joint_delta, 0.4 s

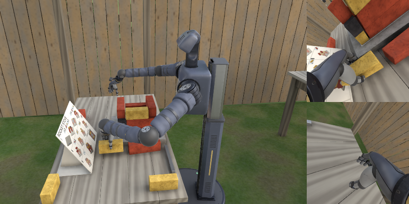R joints 56 55 -57 69 42 -64 55, 644 -514 109, 0 0 -100, 78 -63 0, 72, tips 15 3 124, 21 90 125, 4 90 125, -12 91 122, -28 92 108. L joints 61 51 -77 91 100 -54 -51, 524 185 71, 0 0 -100, -18 98 0, 44, tips 16 -16 124, 21 -75 125, 4 -75 125, -13 -75 122, -28 -75 109. Torso joints 647. Base. Camera 199 1432 951, 5 -90 -43, -100 -5 0

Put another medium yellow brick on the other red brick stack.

R498502500502500501501501t500500500i500500500m500500500r500499500l500500500 L592528525578511428611485t501468492i500518496m500510497r501505499l500502500 T501 B500500500
